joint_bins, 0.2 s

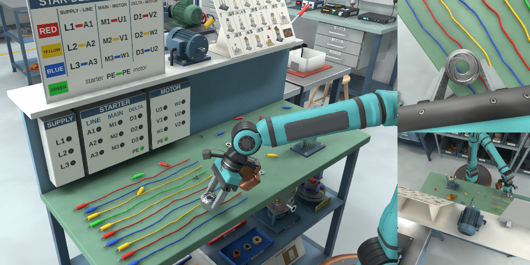R joints -52 -7 113 10 50 157, 412 495 61, 15 40 -90, 94 -35 0, 57. Base. Camera -304 1097 811, 70 -53 -48, -60 -80 2

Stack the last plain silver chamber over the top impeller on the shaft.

139 116 133 124 134 139 117 128 128 128
